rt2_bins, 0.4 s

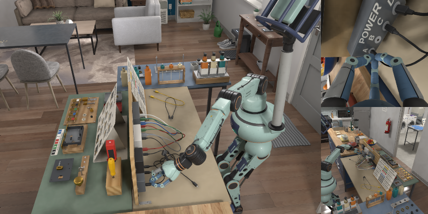R 656 500 949, 78 -3 -63, -63 2 -78, 2, tips 0 -8 146, 8 5 147, -8 6 146. Base. Camera 699 1353 1965, -8 -82 -57, -99 11 -2

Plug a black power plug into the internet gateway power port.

0 118 128 137 124 131 133 219 128 126 128 130 129 128 126 129 128 128 128 128
